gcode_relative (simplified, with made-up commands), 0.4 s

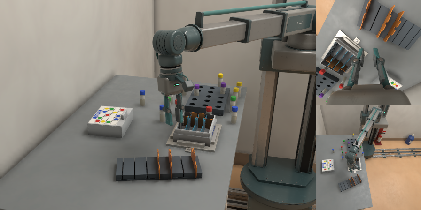R 859 -434 123, 10 10 -99, 69 -73 -1, 22. Base. Camera 1866 -237 635, -88 -22 -41, -24 97 0

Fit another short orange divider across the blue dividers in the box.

G91 G1 X69.2 Y-17.3 Z-19.1 A-3.5 B4.4 C-18.7 S22.0
